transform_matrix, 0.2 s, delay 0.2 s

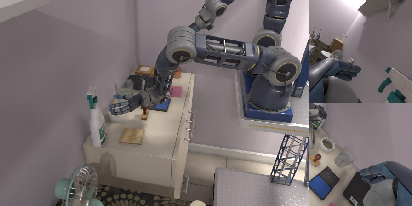R 551 -84 1139, 0 0 -100, 100 0 0, 81, tips 13 -10 103, 18 89 104, 3 90 105, -11 90 102. L 800 247 1012, 97 23 -1, 23 -96 -12, 81, tips 13 10 103, 18 -89 104, 3 -90 106, -11 -90 102. Camera 445 1056 1580, 19 -81 -55, -98 -22 0
right matrix: 0.000 1.000 -0.002 0.551 1.000 0.000 0.000 -0.084 0.000 -0.002 -1.000 1.139; gripper: 0.081; thumb: 0.013 -0.010 0.103; index: 0.018 0.089 0.104; middle: 0.003 0.090 0.105; ring: -0.011 0.090 0.102
left matrix: 0.037 0.231 0.972 0.800 -0.119 -0.965 0.234 0.247 0.992 -0.124 -0.008 1.012; gripper: 0.081; thumb: 0.013 0.010 0.103; index: 0.018 -0.089 0.104; middle: 0.003 -0.090 0.106; ring: -0.011 -0.090 0.102

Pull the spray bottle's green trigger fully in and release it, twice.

right matrix: 0.000 1.000 -0.001 0.551 1.000 0.000 0.000 -0.084 0.000 -0.001 -1.000 1.139
left matrix: 0.026 0.232 0.972 0.851 -0.114 -0.966 0.234 0.262 0.993 -0.117 0.001 1.013; ring: -0.011 -0.089 0.102
